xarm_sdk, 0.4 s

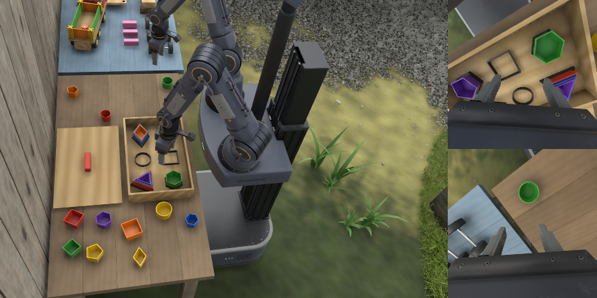R 300 -438 131, 0 0 -100, 48 88 0, 59. L 317 65 100, 0 -1 -100, 53 85 -1, 77. Base. Camera 482 1043 1439, -23 -58 -79, -97 19 14
right.set_servo_cartesian([299.6, -438.4, 130.6, -180.0, -0.2, 151.3])
right.set_gripper_position(458)
left.set_servo_cartesian([317.4, 65.4, 99.8, -179.7, 0.2, 148.2])
left.set_gripper_position(594)
base.move(0.0, 0.0, 0.0)

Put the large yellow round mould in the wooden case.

right.set_servo_cartesian([299.4, -438.4, 130.7, -179.9, -0.1, 151.3])
left.set_servo_cartesian([332.7, 168.1, 94.6, -180.2, 0.2, 138.8])
base.move(-0.1, -0.2, 0.0)
